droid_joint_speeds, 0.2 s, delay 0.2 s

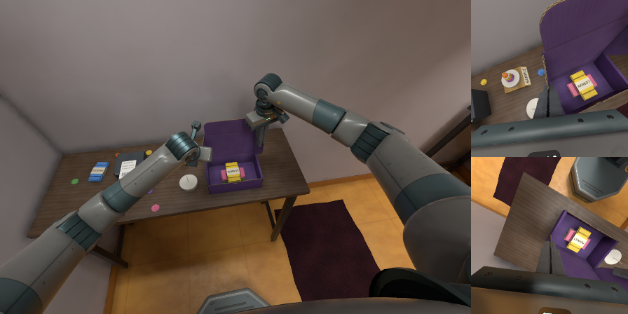R joints 59 30 -63 83 -119 95 25, 682 -215 177, 3 -1 -100, -33 94 -2, 2. L joints 41 18 -57 100 23 -83 41, 669 26 145, 50 -15 -85, -31 -95 -1, 2. Torso joints 885. Base. Camera 132 -14 804, 62 -11 -78, -18 -98 0

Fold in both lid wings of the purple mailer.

[-0.43, 0.28, -0.09, 0.79, -0.90, -0.43, 0.70, 1.00, -0.35, 0.01, -0.29, -0.03, -1.12, 0.38, 0.61, 1.00, 0.000, 0.000, 0.000, 0.00]
